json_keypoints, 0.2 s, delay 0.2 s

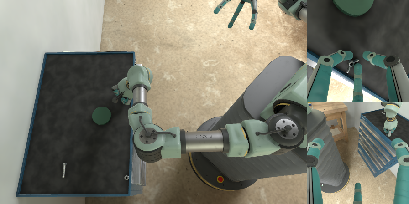R 411 -89 267, -21 84 -50, 92 0 -39, 142, tips 0 -82 147, 71 41 147, -71 41 147. L 591 385 21, 35 24 -91, 76 49 42, 25, tips 0 21 147, 18 -10 147, -17 -10 147. Camera 189 565 980, 27 -25 -93, -71 -70 -1
{"right": {"points": [437.2, -189.9, 327.5, 336.8, -89.5, 298.7, 486.1, -89.2, 235.7], "thumb": [0.0, -81.8, 146.7], "index": [70.7, 40.8, 146.7], "middle": [-70.7, 40.8, 146.7]}, "left": {"points": [548.5, 356.1, 129.9, 607.6, 395.6, 30.7, 573.6, 373.6, 11.8], "thumb": [0.0, 20.6, 146.5], "index": [17.5, -10.3, 146.6], "middle": [-17.5, -10.0, 146.6]}}

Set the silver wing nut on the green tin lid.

{"right": {"points": [437.0, -189.8, 327.5, 336.7, -89.5, 298.7, 486.1, -89.1, 235.8]}, "left": {"points": [548.3, 356.2, 129.9, 601.0, 391.6, 27.2, 579.7, 377.8, 15.3], "thumb": [0.0, 11.8, 146.5], "index": [9.7, -5.9, 146.8], "middle": [-10.2, -5.8, 146.7]}}
